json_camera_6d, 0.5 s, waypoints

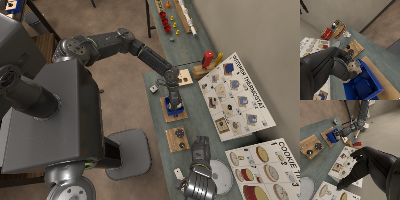R 205 205 596, 54 28 79, -12 -91 40, 81, tips 13 -10 103, 18 89 104, 3 90 105, -11 90 102, -24 88 86. L 129 30 896, 7 41 91, -19 -89 42, 26, tips 13 -19 104, 20 -58 105, 5 -58 105, -9 -36 47, -18 -35 43. Base. Camera 953, -6 -40 -92
{"right": {"position": [0.205, 0.205, 0.596], "rotation": [-0.830, 0.315, 0.460, -0.120, -0.907, 0.404], "gripper": 0.081, "thumb": [0.013, -0.010, 0.103], "index": [0.018, 0.089, 0.104], "middle": [0.003, 0.090, 0.105], "ring": [-0.011, 0.090, 0.102], "little": [-0.024, 0.088, 0.086]}, "left": {"position": [0.129, 0.030, 0.896], "rotation": [-0.980, 0.198, -0.020, -0.188, -0.889, 0.418], "gripper": 0.026, "thumb": [0.013, -0.019, 0.104], "index": [0.020, -0.058, 0.105], "middle": [0.005, -0.058, 0.105], "ring": [-0.009, -0.036, 0.047], "little": [-0.018, -0.035, 0.043]}, "base": [0.000, 0.000, 0.000]}

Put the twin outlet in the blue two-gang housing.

{"right": {"position": [0.205, 0.205, 0.596], "rotation": [-0.831, 0.315, 0.459, -0.120, -0.906, 0.405], "gripper": 0.081, "thumb": [0.013, -0.010, 0.103], "index": [0.018, 0.089, 0.104], "middle": [0.003, 0.090, 0.105], "ring": [-0.011, 0.090, 0.102], "little": [-0.024, 0.088, 0.086]}, "left": {"position": [0.130, 0.032, 0.901], "rotation": [-0.977, 0.210, -0.024, -0.201, -0.885, 0.419], "gripper": 0.011, "thumb": [0.015, -0.042, 0.097], "index": [0.018, -0.045, 0.102], "middle": [0.005, -0.047, 0.102], "ring": [-0.009, -0.036, 0.046], "little": [-0.018, -0.034, 0.044]}, "base": [0.000, 0.000, 0.000]}
